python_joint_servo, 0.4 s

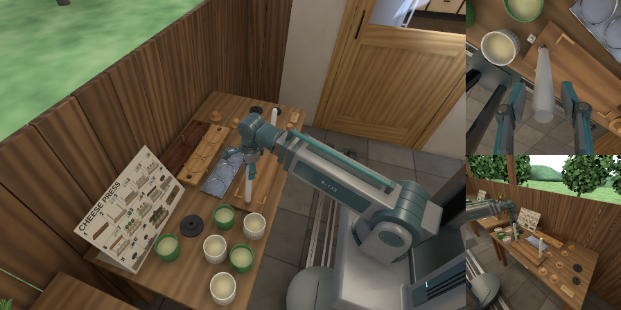R joints 16 97 9 9 0 -97 -55, 506 -132 261, 0 0 -100, 63 -78 0, 44. Torso joints 682. Base. Camera 328 480 1030, 25 -64 -73, -93 -36 -1
arm.servo_j([0.280, 1.689, 0.009, 0.009, -0.003, -1.692, -0.964])
arm.gripper.move(0.044)
torso.move(0.682)
base.move(0.000, 0.000, 0.000)

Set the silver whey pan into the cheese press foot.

arm.servo_j([0.286, 1.811, 0.015, 0.016, -0.003, -1.814, -1.010])
